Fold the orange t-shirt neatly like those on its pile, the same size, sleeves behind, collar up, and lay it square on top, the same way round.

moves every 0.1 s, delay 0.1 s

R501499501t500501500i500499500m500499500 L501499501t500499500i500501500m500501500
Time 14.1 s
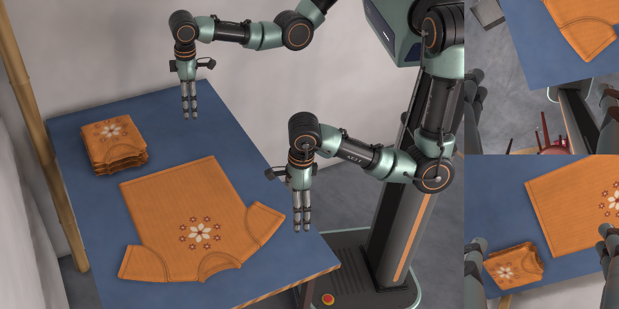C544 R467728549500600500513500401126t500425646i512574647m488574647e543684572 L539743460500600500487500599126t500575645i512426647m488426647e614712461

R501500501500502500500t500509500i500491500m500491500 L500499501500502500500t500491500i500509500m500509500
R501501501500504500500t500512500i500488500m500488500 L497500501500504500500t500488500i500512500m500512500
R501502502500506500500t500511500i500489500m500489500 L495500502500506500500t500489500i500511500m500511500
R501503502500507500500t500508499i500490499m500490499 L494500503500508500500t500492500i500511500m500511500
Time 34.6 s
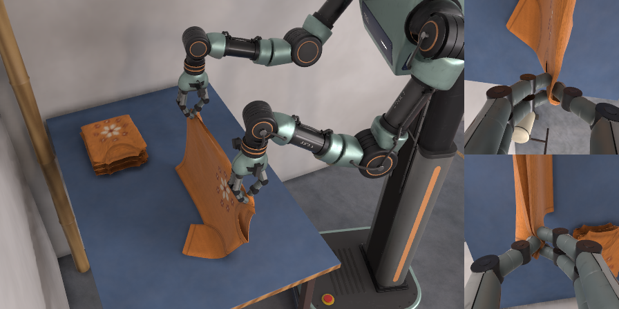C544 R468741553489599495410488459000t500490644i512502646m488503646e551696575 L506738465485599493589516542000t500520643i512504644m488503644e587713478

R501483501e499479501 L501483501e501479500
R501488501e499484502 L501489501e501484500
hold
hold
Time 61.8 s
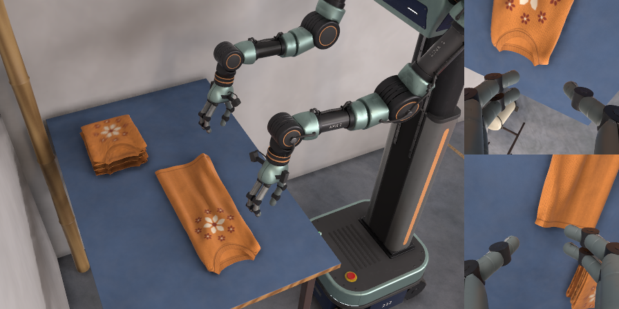C544 R486761561483597483431476431052t500465645i512534647m488534647e567703606 L521758474483597483569524569051t500535646i512467647m488466647e605699512

R499487498502487498500 L494484501502487498500
R500488498502487498500 L493483500502487498500
R500487497502486499500 L493483500502486499500
R500487497502485499500 L493483500502486499500
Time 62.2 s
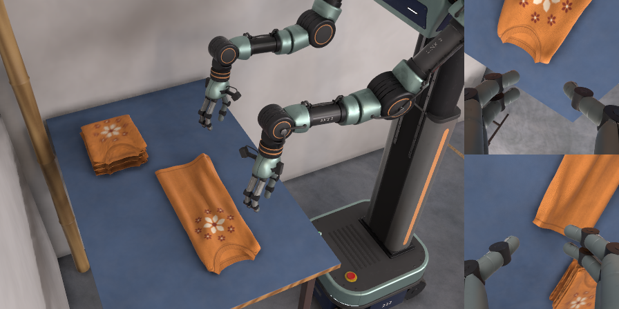C544 R485757560489598483445480419052t500465645i512534647m488534647e563701605 L517752474489598483555520581051t500535646i512467647m488466647e598695510

R500487497502486499500 L494484501502486499500
R500487497502486499500 L493483501502485499500
R501487497502485499500 L493483501502485499500
R501486497502485499500 L493483501502485499500
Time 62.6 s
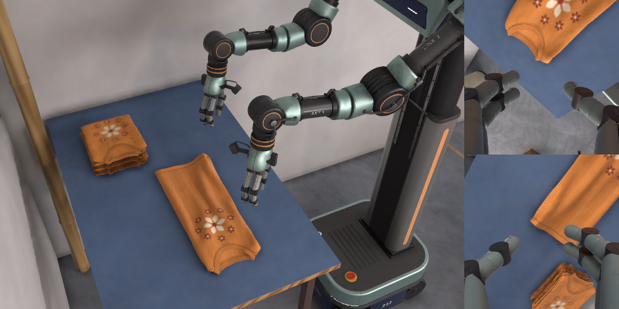C544 R485752559493599484463483409052t500465645i512534647m488534647e560699603 L514746474494599484536517592051t500535646i512467647m488466647e593690509

R501486497502485499500 L493483501502485499500
R501486497501485500500 L493483501501485500500
R501487497501485500500 L494483502501485500500
R502487496502484500500 L494483502502485500500
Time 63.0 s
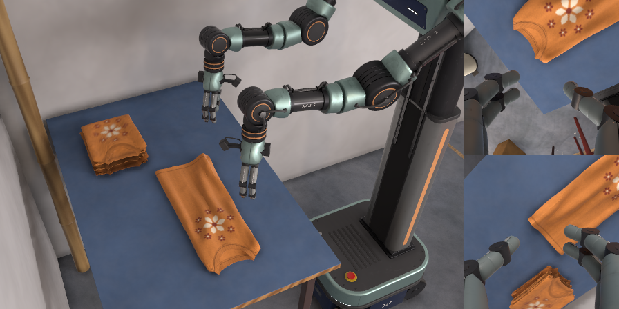C544 R485746557497599485484485402052t500465645i512534647m488534647e558696601 L511739474498599485516515598051t500535646i512467647m488466647e588684507

R502486496502485500500 L494484503502485500500
R502487496502485500500 L494485504502485500500
R502487496502485501500 L494484506502485501500
R503487495502485501500 L493484507502485501500
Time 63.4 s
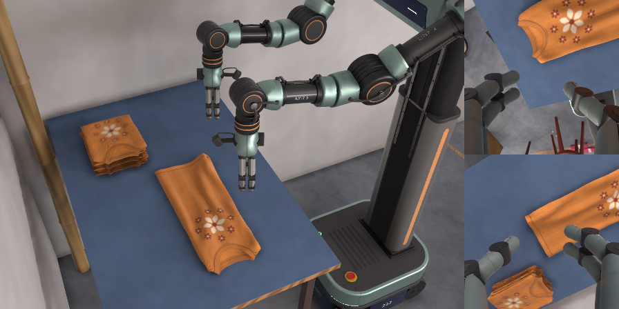C544 R485741556500599488506488401052t500465645i512534647m488534647e556694598 L508733475501599488494512599051t500535646i512467647m488466647e583679506

R503487494502486500500 L494485509502486501500
R503487494502486500500 L494484510502486501500
R503487494502486501500 L494485510502486500500
R504488494502486501500 L493485511502486501500
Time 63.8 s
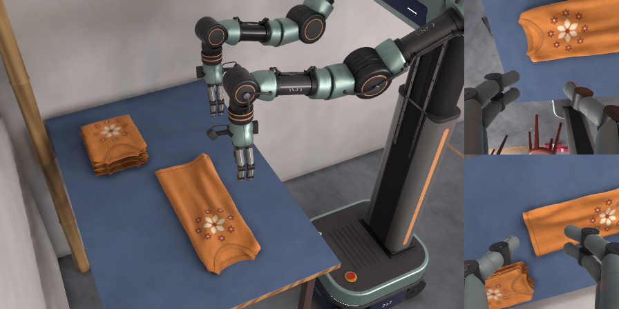C544 R486736553502600491527491404052t500465645i512534647m488534647e555692595 L504727479502600491473509596051t500535646i512467647m488466647e580673506

R504489494502487501500 L494487512502486501500
R504489494502487501500 L495488512502487501500
R504489494502487501500 L495487512502488501500
R505489494502488501500 L496488512502488501500
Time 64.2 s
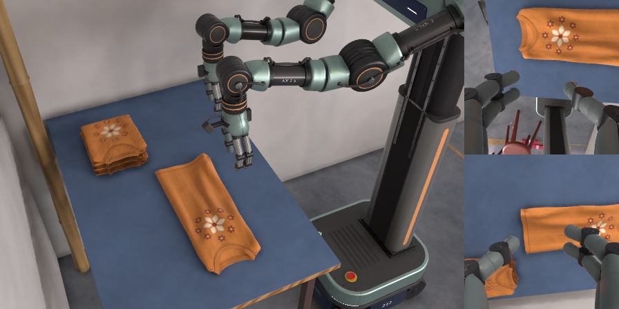C544 R487732550502600494545494411052t500465645i512534647m488534647e555690591 L501722484502600495455506589051t500535646i512467647m488466647e577669507

R505490494502488501500 L495488512502488501500
R504490494501489501500 L495488512502489501500
R504490494501490501500 L496489512501490501500
R504491495502490501500 L497490511501490501500
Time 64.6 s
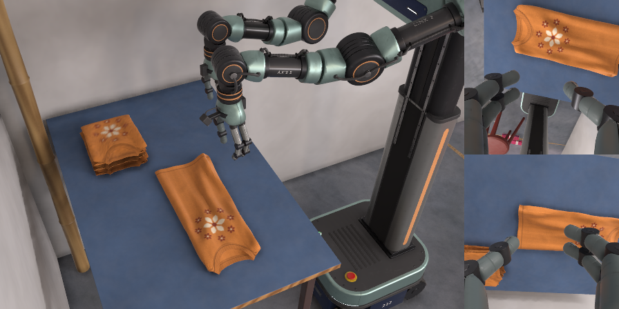C544 R488728548501600497561497421052t500465645i512534647m488534647e556688588 L498717489502600498439503579051t500535646i512467647m488466647e575666508

R504492496502490501500 L497491510501490501500
R504493495501491500500 L498491510501491501500
R504493495501492500500 L498492509501492501500
R504493497501494501500 L498493508501494501500
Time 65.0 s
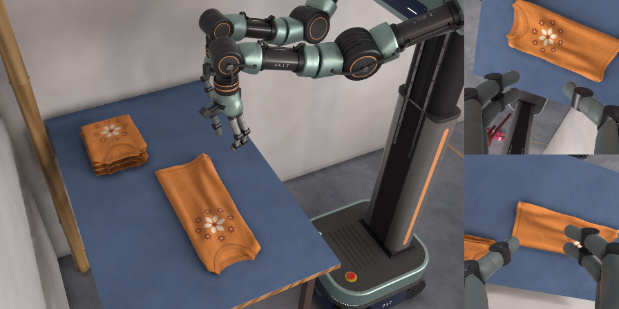C544 R489725545501600499571499429052t500465645i512534647m488534647e556687585 L496714493501600499429501571051t500535646i512467647m488466647e574664509

R503495499501496501500 L500495505501496500500
R502498500
R501499500
hold
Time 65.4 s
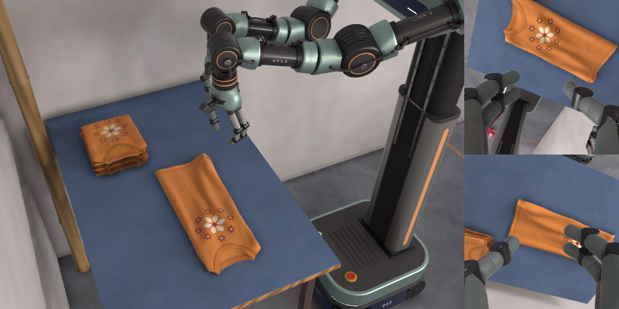C544 R490724545500600500573500432052t500465645i512534647m488534647e556687584 L495713494501600500427500568051t500535646i512467647m488466647e573662509

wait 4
R502499501
hold
R502499500
hold
B500502499
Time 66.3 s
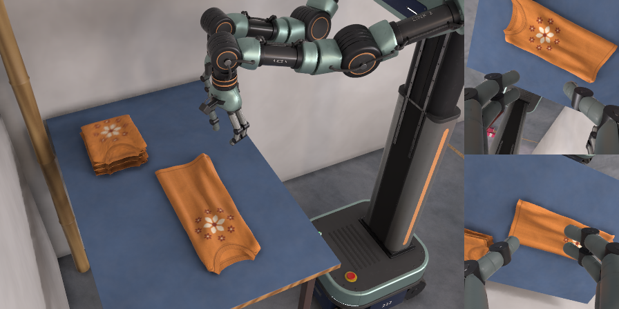C544 R490724545500600500573500432052t500465645i512534647m488534647e557687584 L495713494501600500427500568051t500535646i512467647m488466647e574662509

B502509494
L503499500 B504520488
B506531481
B508541476
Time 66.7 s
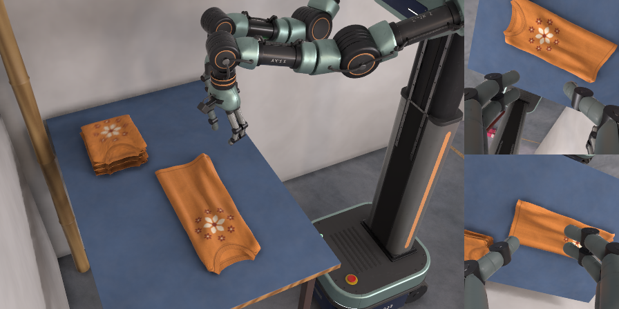C544 R490724544500600499571500430052t500465645i512534647m488534647e558687580 L494713493501600500429501570051t500535646i512467647m488466647e573663504

B510550470
B512557465
B513562462
B515566459
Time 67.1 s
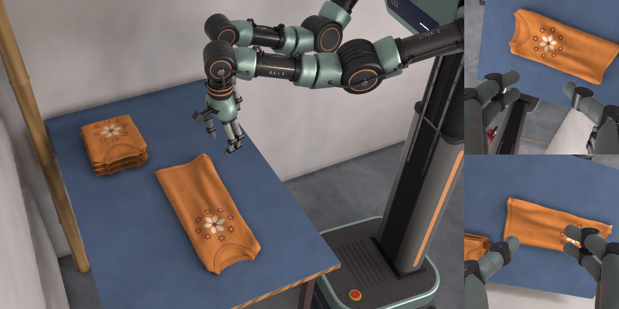C544 R493724533500600500563500422052t500465645i512534647m488534647e564687565 L492713482501600500437500578051t500535646i512467647m488466647e571663488

B515568458
B516569457
B515568458
B514564460
